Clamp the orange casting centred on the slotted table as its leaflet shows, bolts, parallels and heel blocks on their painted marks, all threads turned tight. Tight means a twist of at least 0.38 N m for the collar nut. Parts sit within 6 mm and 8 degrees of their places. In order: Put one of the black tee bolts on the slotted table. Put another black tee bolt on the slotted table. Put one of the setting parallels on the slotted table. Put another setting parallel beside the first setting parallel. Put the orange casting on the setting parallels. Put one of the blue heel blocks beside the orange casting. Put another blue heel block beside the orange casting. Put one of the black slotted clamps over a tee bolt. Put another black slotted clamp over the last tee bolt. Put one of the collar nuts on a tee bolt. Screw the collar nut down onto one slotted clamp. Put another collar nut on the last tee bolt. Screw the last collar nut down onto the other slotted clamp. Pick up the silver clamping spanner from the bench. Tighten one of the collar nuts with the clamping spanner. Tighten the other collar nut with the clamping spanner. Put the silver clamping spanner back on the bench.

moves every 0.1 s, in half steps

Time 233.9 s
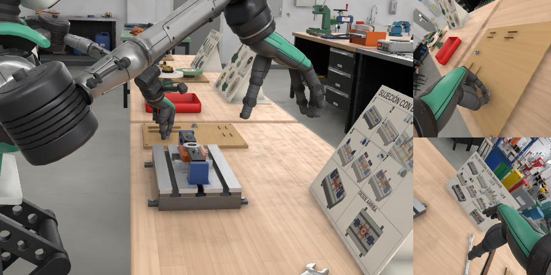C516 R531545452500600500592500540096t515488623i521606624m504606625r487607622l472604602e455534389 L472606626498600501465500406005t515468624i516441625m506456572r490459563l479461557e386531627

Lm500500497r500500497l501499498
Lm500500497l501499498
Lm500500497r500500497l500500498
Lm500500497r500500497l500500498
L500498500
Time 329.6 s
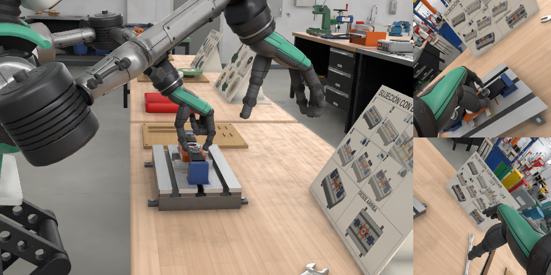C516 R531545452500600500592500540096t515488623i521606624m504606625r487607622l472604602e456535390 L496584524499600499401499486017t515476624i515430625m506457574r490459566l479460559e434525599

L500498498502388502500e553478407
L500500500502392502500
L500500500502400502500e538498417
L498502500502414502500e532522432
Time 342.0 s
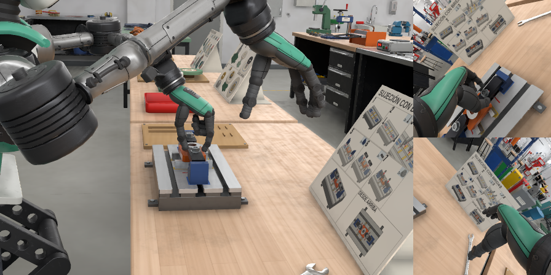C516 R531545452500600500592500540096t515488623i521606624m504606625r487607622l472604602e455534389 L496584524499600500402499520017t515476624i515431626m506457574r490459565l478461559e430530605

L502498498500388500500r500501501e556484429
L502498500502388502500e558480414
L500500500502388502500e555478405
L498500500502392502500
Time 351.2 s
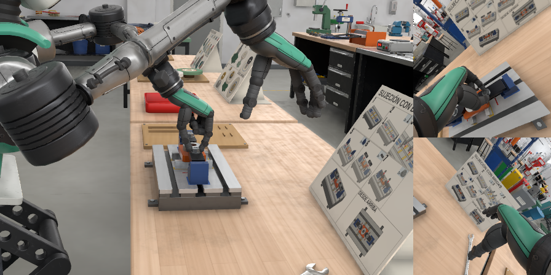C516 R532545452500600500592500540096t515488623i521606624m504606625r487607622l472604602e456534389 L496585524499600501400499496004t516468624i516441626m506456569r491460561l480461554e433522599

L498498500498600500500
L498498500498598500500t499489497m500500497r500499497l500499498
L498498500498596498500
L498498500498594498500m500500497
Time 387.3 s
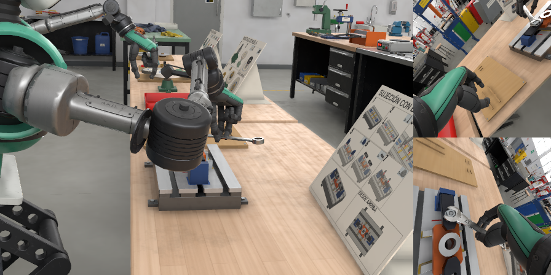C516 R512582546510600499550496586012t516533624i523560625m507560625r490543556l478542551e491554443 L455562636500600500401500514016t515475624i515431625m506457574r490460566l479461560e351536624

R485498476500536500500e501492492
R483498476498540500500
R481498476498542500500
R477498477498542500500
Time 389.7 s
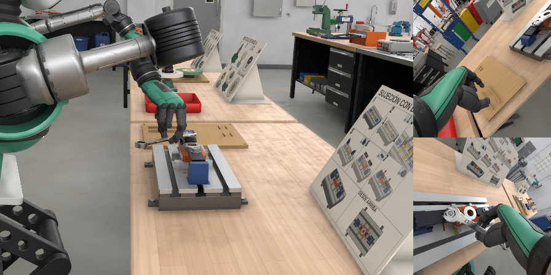C516 R481582538498599490579495439012t516533624i523560625m507561626r490543556l478542551e486519479 L455562636500600500401500514016t515475624i515431625m506457574r490460566l479461560e351536624

R470498518500540500500e467462544 Le500502500
R472498520500536502500e469470540
R476496519500532502500e474478531
R480498517502526502500
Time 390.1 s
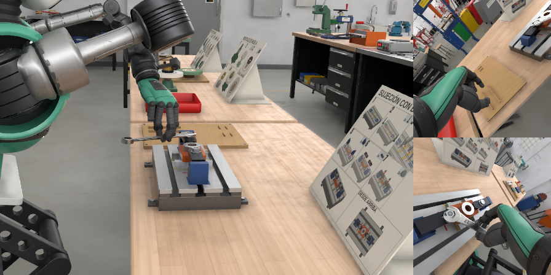C516 R477582542496599491562495421012t516533624i523560625m507561626r490543556l478542551e480513487 L455562636500600500401500514016t515475624i515431625m506457574r490460566l479461560e351536624

R484498514502520502500
R487500510500514502500e503522512
R489500507500508502500e506524503
hold
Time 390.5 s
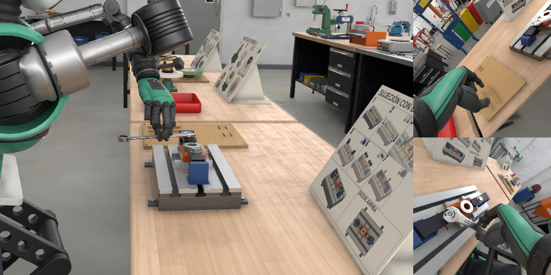C516 R476582543495599491554495416012t516533624i523560625m507561626r490543556l478542551e480515490 L455562636500600500401500514016t515475624i515431625m506457574r490460566l479461560e351536624

R492498503
hold
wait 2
R496498499502494502500
R498498496502488502500e499484490
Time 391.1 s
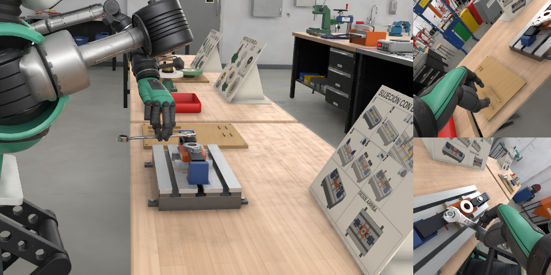C516 R476582543495600491555495417012t516533624i523560625m507561626r490543556l478542551e480516490 L455562636500600500401500514016t515475624i515431625m506457574r490460566l479461560e351536624

R500498496500488502500
R498498496500490502500e494480497
R497498494
R495498495e492480499
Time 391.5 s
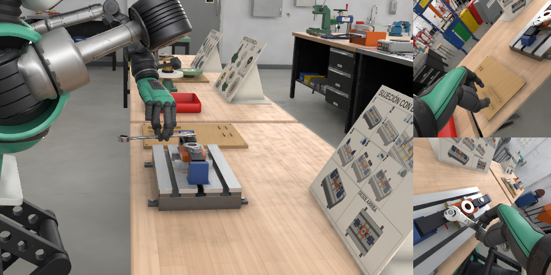C516 R476582542495600491560496420012t516533624i523560625m507560626r490543556l478542551e479512489 L455562636500600500401500514016t515475624i515431625m506457574r490460566l479461560e351536624

R493500493e493480495
R491498491e490476497
R488496485e493478493
R486496482e495480491
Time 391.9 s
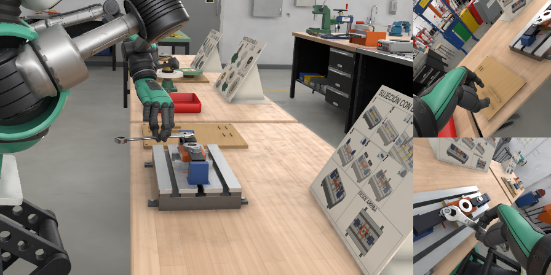C516 R474582540495599491560496420012t516533624i523560625m507560626r490543556l478542551e477508488 L455562636500600500401500514016t515475624i515431625m506457574r490460566l479461560e351536624

R486490482e494476487
R488488483e491476491
R493486489t501522492i498488496e489476493
R495488493e487476496
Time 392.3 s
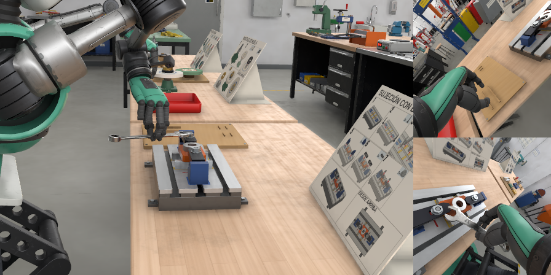C516 R472580537495600492560496420012t516533624i523560625m507560625r490543556l478542551e476503486 L455562636500600500401500514016t515475624i515431625m506457574r490460566l479461560e352536624

hold
R498496498
hold
L500500500
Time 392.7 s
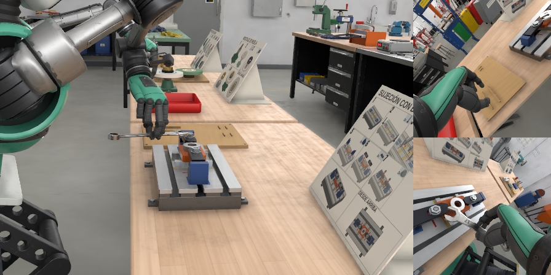C516 R471580537495599491560496420012t515533624i523560626m507560626r490543556l478542551e475501486 L455562636500600500401500514016t515475624i515431625m506457574r490460566l479461560e351536624

hold
R500492500
R502482498500496500500e491484495
R514474496500484500500e484468486
R529474492500466500500e488464471
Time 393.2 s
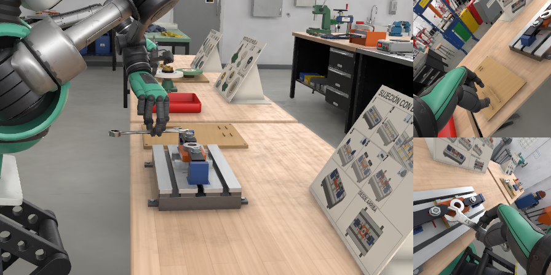C516 R472577536495599491564496423012t515533624i523560626m507560626r490543556l478542551e473498485 L455562636500600500401500514016t515475624i515431625m506457574r490460566l479461560e351536624

R545480488500450500500e503472455
R555490485500438500500e523492441
R558496483500432500500
R558500483500430502500
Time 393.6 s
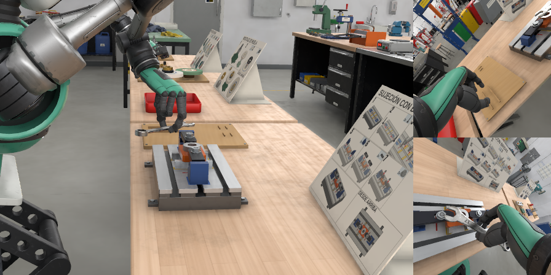C516 R483575534499599490589497454012t515533624i523560626m507560626r490543556l478542551e476495474 L455562636500600500401500514016t515475624i515431625m506457574r490460566l479461560e351536624

R559500485500430500500
R559500485500430500500
R559498485500430500500e516508405
R560498482502430502500e512514400
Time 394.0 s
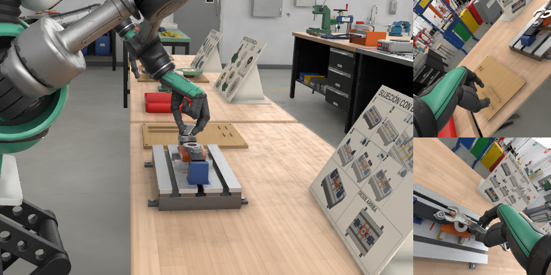C516 R495575531503599490600497501012t515533624i523560626m507560626r490543556l478542551e481497457 L455562636500600500401500514016t515475624i515431625m506457574r490460566l479461560e351536624

R560498482502430502500e510522398
R560498482502430500500e508532398
R560500482502430500500e504538405
R560500482500430500500e501542413
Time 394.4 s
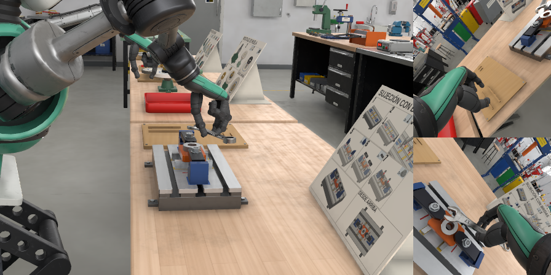C516 R507575527507599492588498548012t515533624i523560626m507560626r490543556l478542551e482502437 L455562636500600500401500514016t515475624i515431625m506457574r490460566l479461560e351536624

R561498484502430502500e499544424
R560500482500430502500e498544438
R560500482502432502500e500544454
R557500485502434502500
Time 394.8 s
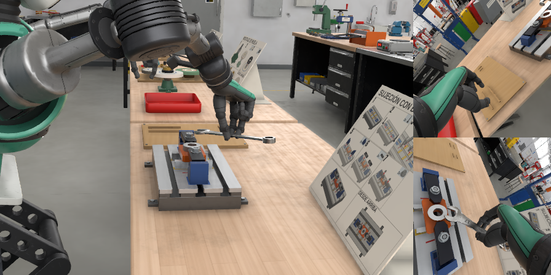C516 R519575524509599495556499583012t515533624i523560626m507560626r490543556l478542551e482510425 L455562636500600500401500514016t515475624i515431625m506457574r490460566l479461560e351536624

R549508488502444502500i499488496m499488494
R539522489502456500500
R525528493502470500500
R512524497
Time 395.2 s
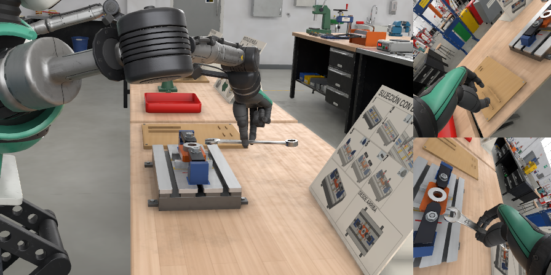C516 R527579522509600499527498596012t515533624i524560626m506560625r490543556l478542551e484519423 L455562636500600500401500514016t515475624i515431625m506457574r490460566l479461560e351536624

R502514500
hold
hold
R500498500
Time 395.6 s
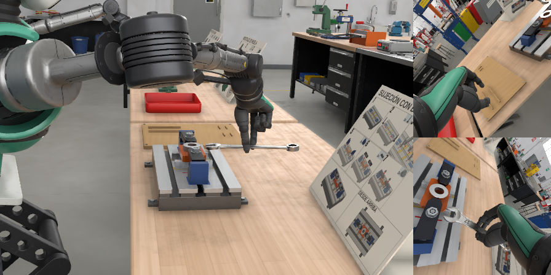C516 R527581522509600500525498597012t515533624i524560626m506560625r490543556l478542551e484520423 L455562636500600500401500514016t515475624i515431625m506457574r490460566l479461560e351536624

hold
R500500500500498500500
hold
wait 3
R498498498t503523492
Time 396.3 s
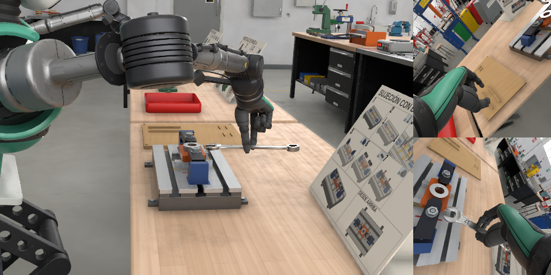C516 R527581522509600500524498597012t515533624i524560626m506560625r490543556l478542551e484520423 L455562636500600500401500514016t515475624i515431625m506457574r490460566l479461560e351536624

R496500499502498500500
R492502499
R492504499502496500500
R492502499504496500500
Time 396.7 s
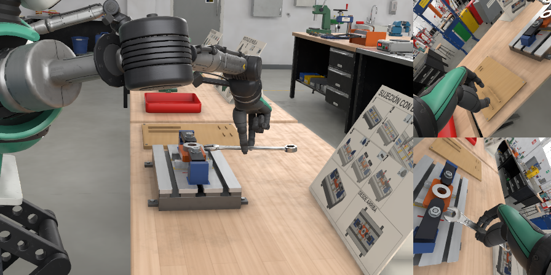C516 R526581522509600501523497597012t515533624i524560626m506560625r490543556l478542551e484521422 L455562636500600500401500514016t515475624i515431625m506457574r490460566l479461560e351536624

R492502497504496501500
R490502497
R488502499500498500500
R488500499500498500500
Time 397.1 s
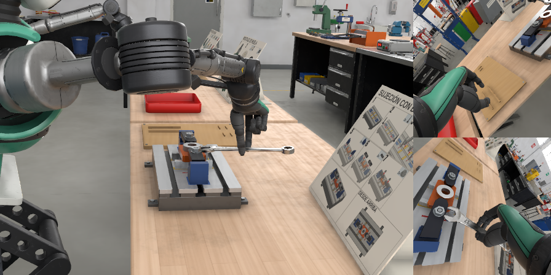C516 R525582521509600503521495598012t515533625i524560626m506560625r490543556l478542551e484522421 L455562636500600500401500514016t515475624i515431625m506457574r490460566l479461560e351536624

R488498499e496492497
R488498498
R486498500
R500498500
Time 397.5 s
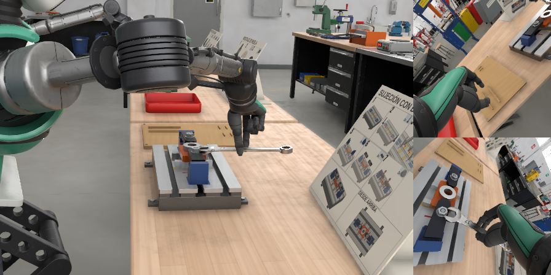C516 R523582521509600503521495598012t514533624i524560626m506560625r490543556l478542551e483521420 L455562636500600500401500514016t515475624i515431625m506457574r490460566l479461560e352537624

hold
hold
hold
hold
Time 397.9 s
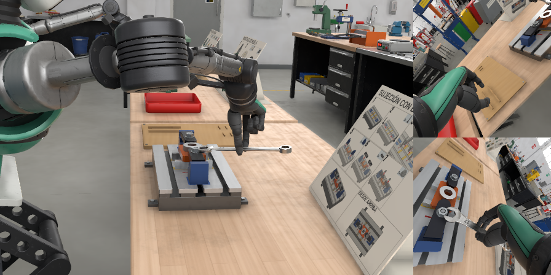C516 R523582521509600503520495598012t515532625i524560626m506560625r490543556l478542551e483521420 L454562636500600500401500514016t515475624i515431625m506457574r490460566l479461560e351537624

hold
hold
R500498502
R498496502
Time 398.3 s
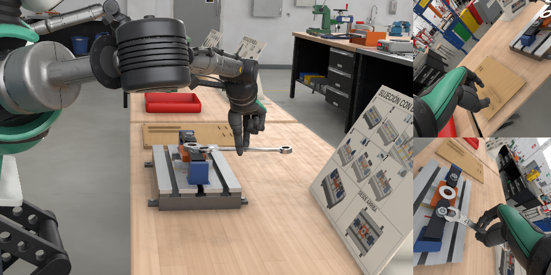C516 R523582522509600503520495598012t515532625i524560626m506560625r490543556l478542551e483521420 L455562636500600500401500514016t515475624i515431625m506457574r490460566l479461560e352537624

R496496502498500500500
R492498501
R490498501
R488498499
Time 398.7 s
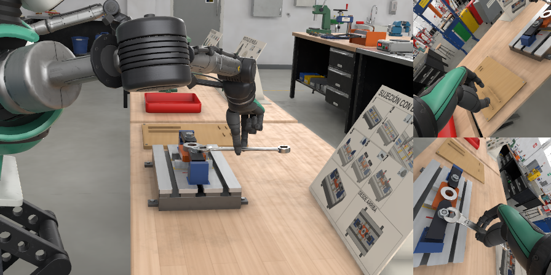C516 R522582522508600502520496598012t515532625i524560626m506560625r490543556l478542551e483521421 L455562636500600500401500514016t515475624i515431625m506457574r490460566l479461560e352537624

R488498499
R488498498
R490498497
R490498499t504523491m499489495
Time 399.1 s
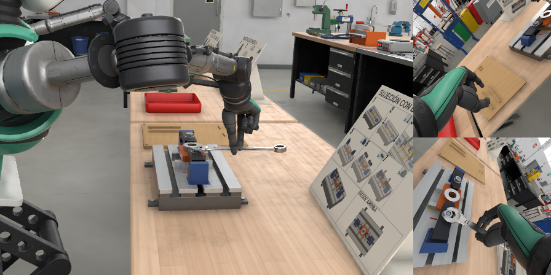C516 R520582521509600502520496598012t515532625i524560626m506560625r490543556l478542551e483520420 L455562636500600500401500514016t515475624i515431625m506457574r490460566l479461560e352537624

R492498499
R492498499
hold
hold
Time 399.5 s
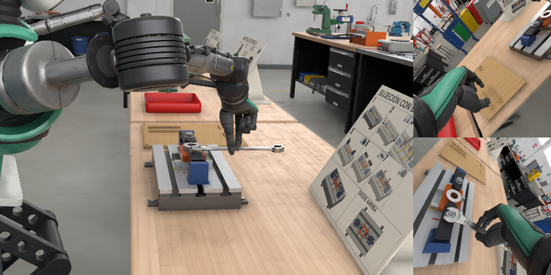C516 R519582521509600502520496598012t515532624i524560626m506560625r490543556l478542551e482520419 L455562636500600500401500514016t515475624i515431625m506457574r490460566l479461560e352537624

hold
R498500498500504500500
R497500494500508500500
R497500488500516500500
R494498483500524500500
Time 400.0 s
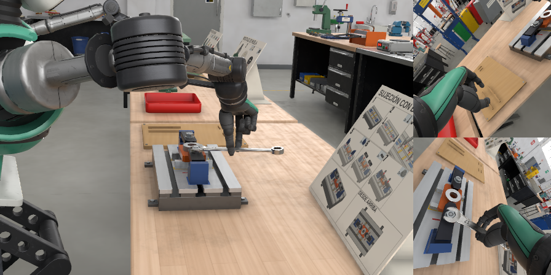C516 R518582520508600502526496597012t515533624i524560626m506560625r490543556l478542551e482520418 L455562636500600500401500514016t515475624i515431625m506457574r490460566l479461560e352537624

R491498475500532500500
R488498471500538500500
R486498471500542500500e487506477
R484498472500542500500e490510481
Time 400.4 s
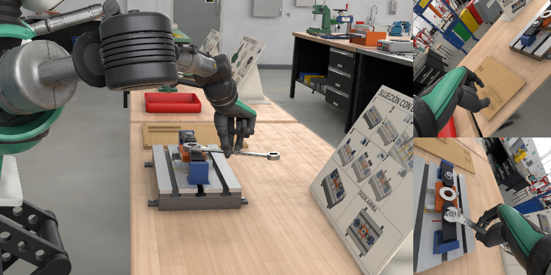C516 R517582516509600500545496589012t515533624i524560626m506560625r490543556l478542551e479520414 L455562636500600500401500514016t515475624i515431625m506457574r490460566l479461560e352537624

R482498472498542500500
R481498474498542500500
R479498476498542500500
R477498477500542500500
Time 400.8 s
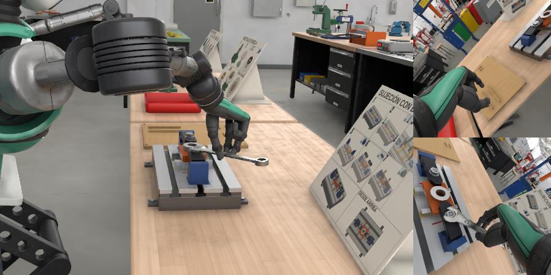C516 R513582510508600498571496570012t515533624i524560626m506560625r490543556l478542551e477520411 L455562636500600500401500514016t515475624i515431625m506457574r490460566l479461560e351536624

R475498479500544500500
R473498479498544500500
R473500481498542500500
R472500483498542500500e509478523
